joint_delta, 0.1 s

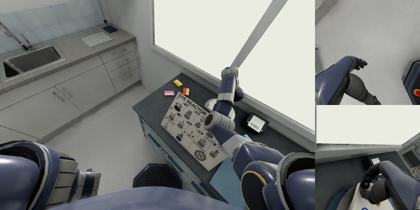R joints 11 53 17 43 -49 -85 75, 580 -479 981, 0 0 -100, -14 -99 0, 23, tips 16 28 124, 25 66 125, 5 67 125, -10 42 56, -22 42 51. L joints 96 17 0 22 -6 -34 -33, 29 467 594, -38 -44 -81, -38 -73 57, 96, tips 15 12 123, 21 -106 124, 4 -106 125, -13 -107 122, -28 -104 102. Torso joints 720. Base. Camera 105 3 1570, 57 2 -82, 4 -100 0

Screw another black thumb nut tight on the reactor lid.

R508409495654603594235501t500499500i500501500m500500500r500499501l501499501 L499500500500499500501500 B500500500
